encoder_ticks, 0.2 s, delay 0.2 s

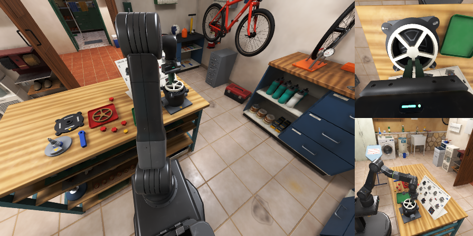R joints 19 37 62 0 80 -32, 578 -248 163, 0 0 -100, -23 97 0, 7. Torso joints 386. Base. Camera -94 -30 586, 62 -24 -74, -36 -93 0
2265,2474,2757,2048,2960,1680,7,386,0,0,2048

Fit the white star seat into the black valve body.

2266,2482,2766,2049,2945,1673,0,386,0,0,2048
